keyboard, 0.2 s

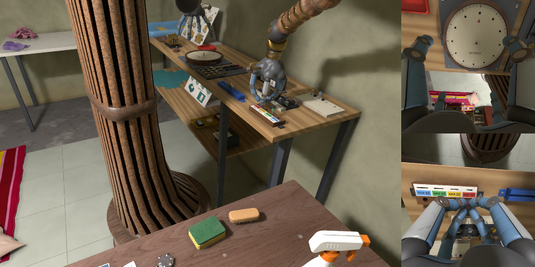R 273 489 1022, -7 100 3, 27 -1 96, 16, tips 0 -18 178, 19 -1 178, 0 18 178, -17 0 178. L -37 375 1723, 0 100 0, 96 0 -27, 195, tips 0 110 179, 110 0 179, 0 -110 179, -110 0 179. Base. Camera 1447, 0 55 84, 100 0 0

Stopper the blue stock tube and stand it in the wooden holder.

R> a1
